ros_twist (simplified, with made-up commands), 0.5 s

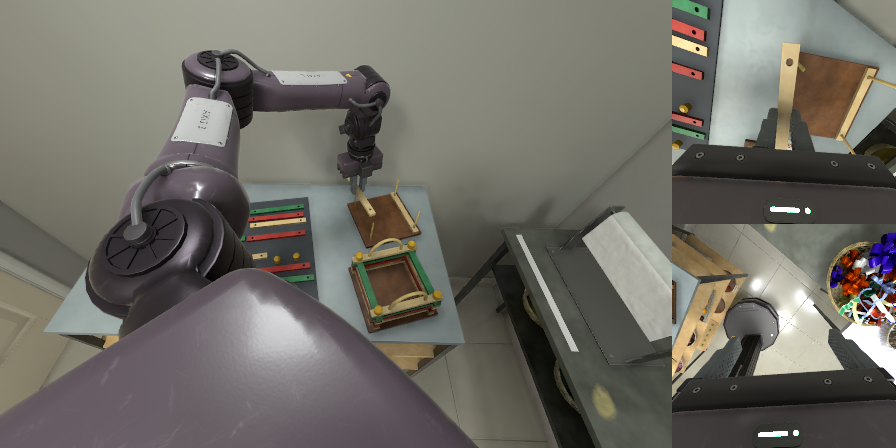R 380 -343 415, 0 0 -100, 0 -100 0, 110. L 506 444 153, 0 0 -100, 95 -31 0, 16. Base. Head 50 52. Camera 103 58 696, 39 47 -79, 77 -64 0

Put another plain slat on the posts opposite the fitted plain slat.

right_twist: {linear: {x: 0.000, y: 0.000, z: 0.000}, angular: {x: 0.00, y: 0.00, z: 0.00}}
right_gripper: {position: 0.110}
left_twist: {linear: {x: 0.022, y: -0.031, z: -0.054}, angular: {x: 0.00, y: 0.01, z: -0.16}}
left_gripper: {position: 0.000}
cmd_vel: {linear: {x: 0.000, y: 0.000}, angular: {z: 0.000}}
head: {pan: 0.00, tilt: 0.00}
